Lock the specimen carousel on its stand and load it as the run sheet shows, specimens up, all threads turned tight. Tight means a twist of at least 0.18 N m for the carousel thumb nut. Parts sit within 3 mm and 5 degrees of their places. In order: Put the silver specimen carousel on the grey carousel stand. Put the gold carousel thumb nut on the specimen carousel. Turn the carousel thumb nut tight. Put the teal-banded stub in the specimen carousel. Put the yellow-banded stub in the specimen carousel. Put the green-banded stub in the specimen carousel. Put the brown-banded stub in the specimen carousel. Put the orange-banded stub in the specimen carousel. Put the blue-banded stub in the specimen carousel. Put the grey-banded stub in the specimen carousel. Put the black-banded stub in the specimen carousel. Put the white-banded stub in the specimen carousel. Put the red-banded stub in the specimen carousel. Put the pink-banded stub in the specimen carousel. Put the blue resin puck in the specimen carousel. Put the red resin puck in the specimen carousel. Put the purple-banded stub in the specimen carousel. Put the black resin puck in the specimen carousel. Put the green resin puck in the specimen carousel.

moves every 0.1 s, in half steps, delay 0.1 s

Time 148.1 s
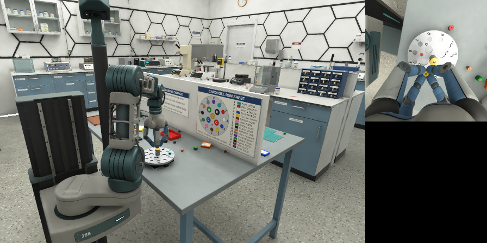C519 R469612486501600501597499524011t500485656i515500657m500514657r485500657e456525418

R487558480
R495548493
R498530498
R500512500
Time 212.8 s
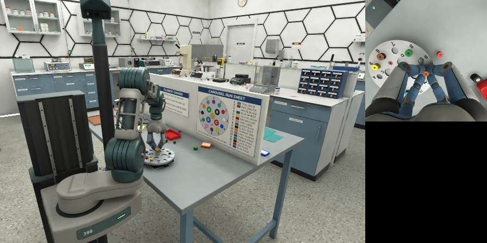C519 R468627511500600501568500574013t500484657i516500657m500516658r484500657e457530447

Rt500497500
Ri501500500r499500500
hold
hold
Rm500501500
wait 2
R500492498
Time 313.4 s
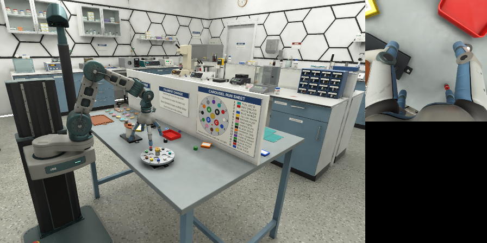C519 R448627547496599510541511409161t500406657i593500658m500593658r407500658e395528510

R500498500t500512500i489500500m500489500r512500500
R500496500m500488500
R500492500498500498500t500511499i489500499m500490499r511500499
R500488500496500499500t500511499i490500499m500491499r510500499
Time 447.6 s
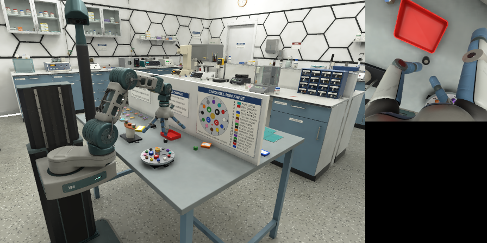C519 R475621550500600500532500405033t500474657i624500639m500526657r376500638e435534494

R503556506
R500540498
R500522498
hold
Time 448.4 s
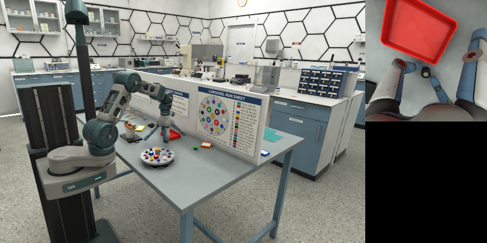C519 R476634552500600500532500405034t500474657i624500639m500527657r376500638e438538499

Rt500503500m500496500r501500500
Rt500505500m500495500
Rt500504501m500497501r499500499
Rt500501500m500499500
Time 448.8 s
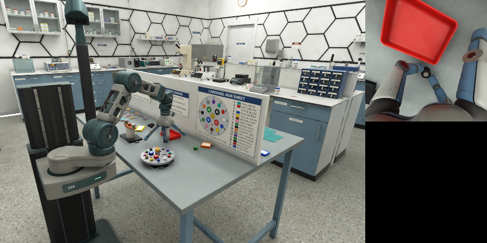C519 R476634552500600500532500405022t500480658i624500639m500521658r377500638e438538499

Rt500502498m500494497r500500501
R500502500t500506496i496500503m500490494r505500505
Rt500508496i493500506m500488494r507500506
Rr507500506
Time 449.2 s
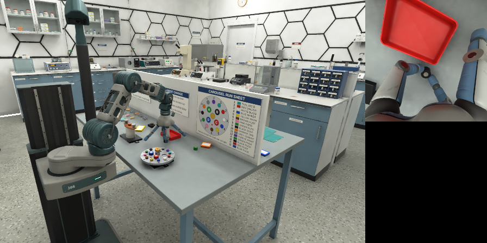C519 R476634552500600500532500405020t500480657i621500640m500519657r378500640e438538499

Ri493500505r507500505
Ri493500505r507500505
Ri493500505r507500505
Ri493500505r507500505
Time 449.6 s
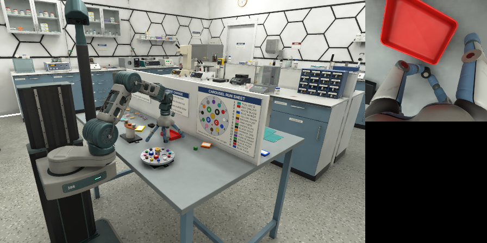C519 R476634552500600500532500405020t500481657i613500647m500519657r387500647e438538499

Ri493500505r507500505
Ri503500498r497500498
Ri504500498r497500498
Ri503500498r498500499
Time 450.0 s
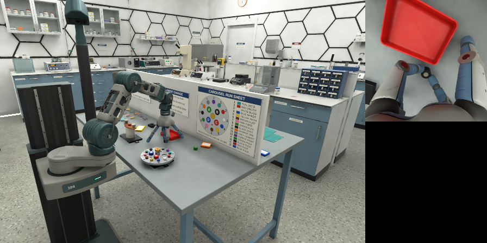C519 R476634552500600500532500405020t500481657i609500650m500519657r391500650e438538499

Ri502500499r498500499
Ri502500499
hold
Ri502500499r498500499
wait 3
R498490500
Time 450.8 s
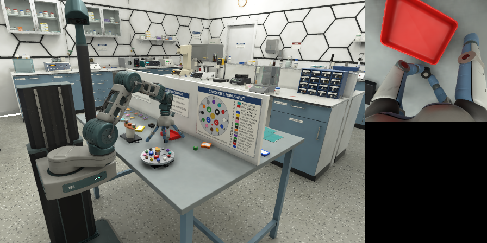C519 R476634552500600500532500405020t500481657i614500647m500519657r387500647e438538499

R498478500
R500454498
R501434492
R501432471500506500500
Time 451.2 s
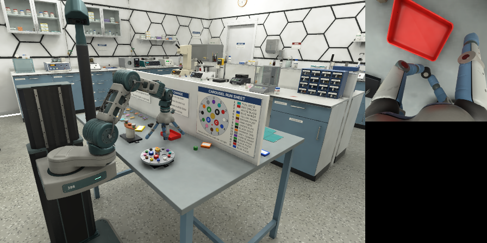C519 R476627552500600500532500405020t500481657i614500647m500519657r387500647e437537498

R503446445498512500500
R505470410498518500500
R507488385500524500500
R507496371500526500500
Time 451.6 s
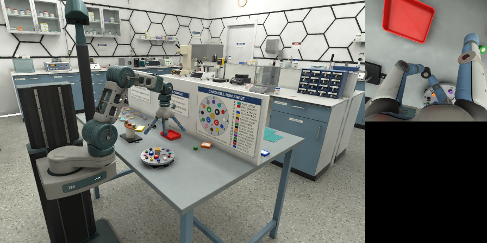C519 R477618538501600500522499403020t500481657i614500647m500519657r387500647e433531487

R506498367500528502500
R507500369498526502500
R507504373498526500500
R506516392498522500500
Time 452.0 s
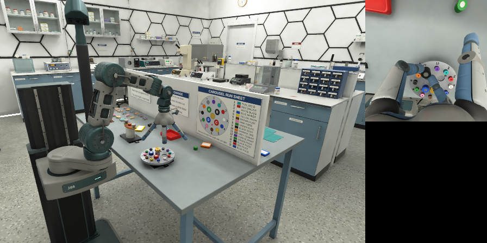C519 R478617510500600500503500400020t500481657i614500647m500519657r387500647e428526468

R504528416500518500500
R504532451500510500500
R500526478498504500500
R499516494498502500500
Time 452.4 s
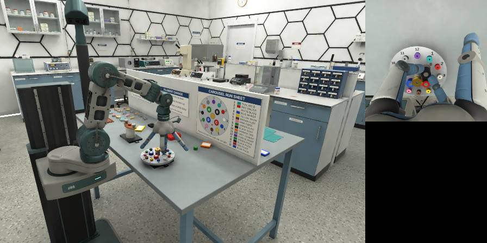C519 R479623494500600500492500400020t500481657i614500647m500519657r387500647e425525459

hold
hold
hold
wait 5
R500502502
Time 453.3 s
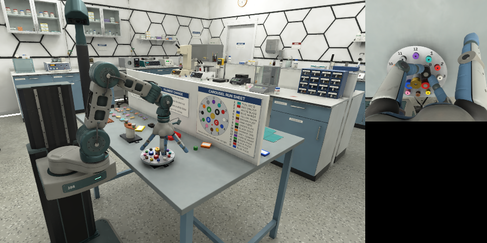C519 R479624494500600499491499400020t500481657i614500647m500519657r387500647e426525459

R501506504
R501508504
R500508502
R500508500
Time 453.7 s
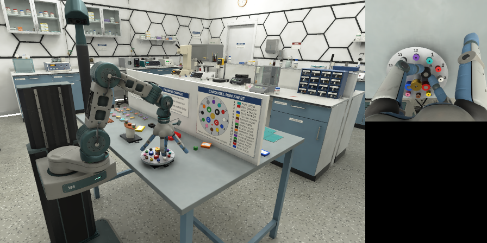C519 R479626495500600499491499400020t500481657i614500647m500519657r387500647e426526460

R500508500
R500508500
hold
R500504500t500505498i502500499r498500499
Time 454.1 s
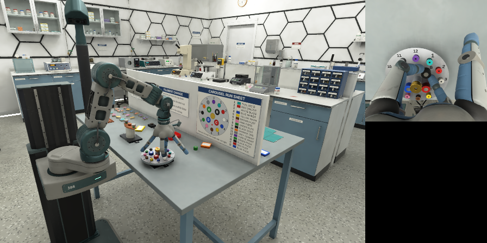C519 R479627495500600499491500400020t500481657i614500647m500519657r387500647e427526460

hold
R500500500
Ri502500499r498500499
hold
Ri502500499r498500499
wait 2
Rt500504499i501500499m500492497r499500499
Rt500501500i501500500m500498499r499500500
Rt500499500i499500500m500501500r501500500
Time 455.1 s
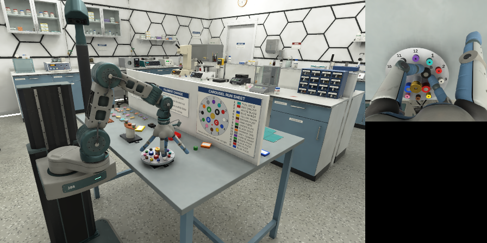C519 R479627495500600499491499400020t500481657i617500645m500520657r384500645e427526460

Rt500496500m500503500
hold
Ri498500502m500502500r502500502
Rt500498500i498500502m500502500r502500502
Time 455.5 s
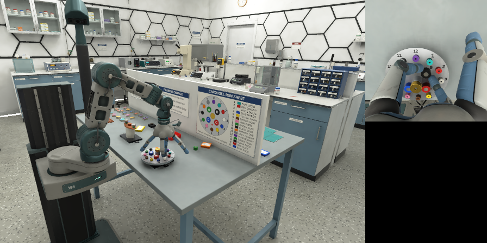C519 R479627495500600499491499400025t500478657i616500645m500522657r385500645e427526460

Rt500498500
Ri502500499r498500499
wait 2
R500490500
R500476500
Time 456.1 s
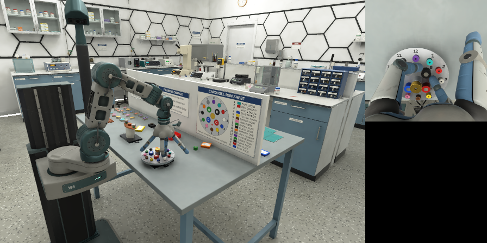C519 R479627495500600499491499400029t500476657i616500645m500524657r384500645e427526460

R502462502500496500500i503500498r497500497
R509456507500490500500i505500496m500501500r495500495
R529470517500470500500i506500495r494500495
R550488532500448500500i505500496r495500496
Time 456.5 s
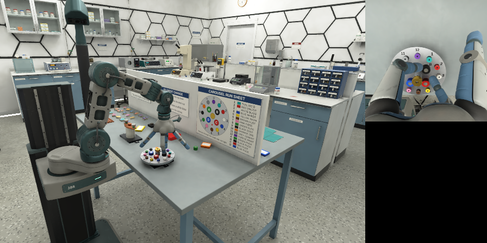C519 R480620495500600499494499400029t500476657i619500643m500524657r382500643e425525459

R571498547500426500500i503500497r497500497
R584500557500412500500i502500498r498500498
R591500562500406500500
R593502562500402500500r499500499
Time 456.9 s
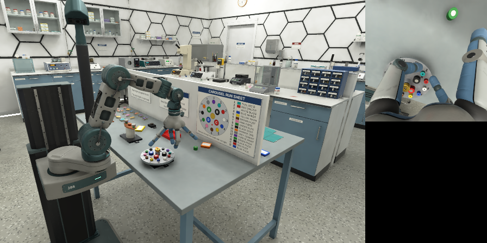C519 R494618504500600500543500410030t500476657i623500639m500525657r377500639e436530468

R593502562502402500500
R593500560502404498500
R584500555502412498500
R571500547502426498500
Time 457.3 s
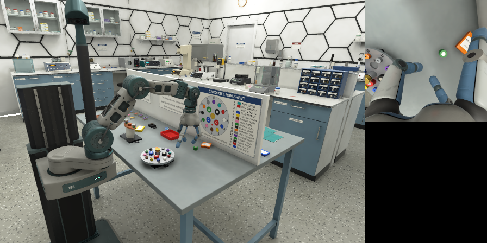C519 R514618517499600500592501460030t500476657i624500638m500525657r376500638e453542481

R548500533502450498500
R525498518500474498500
R509498507500490498500
hold
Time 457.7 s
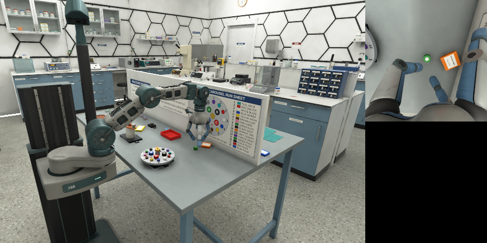C519 R524618524499600500600501499030t500476657i624500638m500525657r376500638e462553489

hold
R500498500
hold
hold
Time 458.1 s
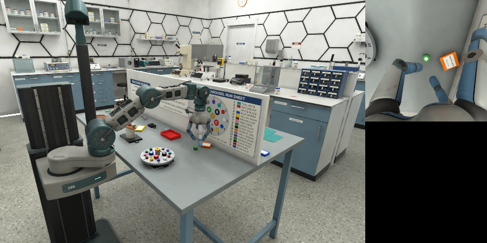C519 R525618525500600500600500500030t500476657i624500638m500525657r376500638e462553490

hold
R495504505t500497500m500502500
R489514510
R484532515
R484548515
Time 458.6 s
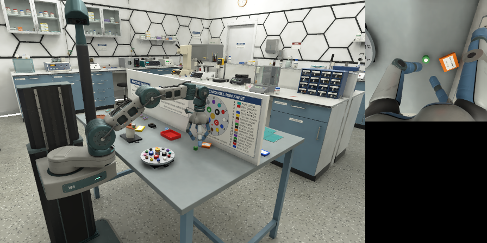C519 R524619525500600500600500500033t500474657i624500638m500526657r376500638e461553490

R489558510
R494556503
R500538498
R500520500
